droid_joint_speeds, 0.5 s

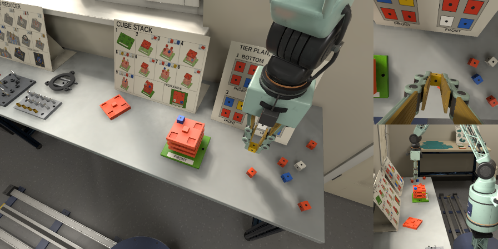R joints 26 27 122 -2 30 -19, 581 -276 119, 0 -2 -100, -9 -100 2, 21. Torso joints 28. Camera 247 -213 619, 53 26 -81, 38 -92 -4

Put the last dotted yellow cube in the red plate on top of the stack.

[-0.36, -0.13, 0.11, 0.00, 0.01, 0.25, 0.92, 0.000]
